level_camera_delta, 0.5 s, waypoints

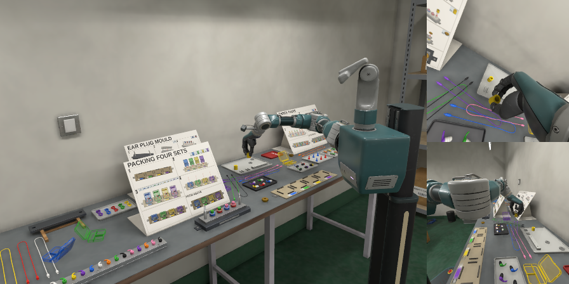R 167 530 1608, -2 100 1, -45 -1 89, 14, tips 15 31 124, 24 59 125, 6 60 125, -10 43 56, -22 42 51. Base. Camera 668, -1 27 96, 100 5 0

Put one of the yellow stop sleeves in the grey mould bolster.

R519500378499500498486t501516495i499493498m500493497r500500500l501498501 B500500500
